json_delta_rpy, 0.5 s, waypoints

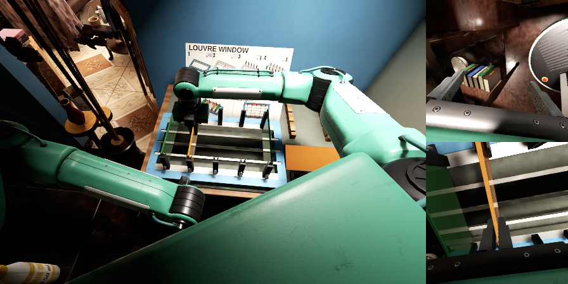R 554 -143 135, -1 0 -100, -48 -88 0, 6. L 298 65 90, 16 46 -87, -66 -61 -44, 110. Base. Head -24 56. Camera 122 -30 712, 52 -23 -83, -40 -92 0

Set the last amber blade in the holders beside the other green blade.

{"right": {"position": {"x": 0.2, "y": 0.1, "z": -0.5}, "rotation": {"roll": 0.2, "pitch": 0.5, "yaw": 0.0}, "grip": 0.21}, "left": {"position": {"x": 0.0, "y": -0.2, "z": 0.0}}, "base": {"forward": 0.2, "left": 0.0, "turn_left": 0.0}, "head": {"pan": 0.0, "tilt": -0.1}}
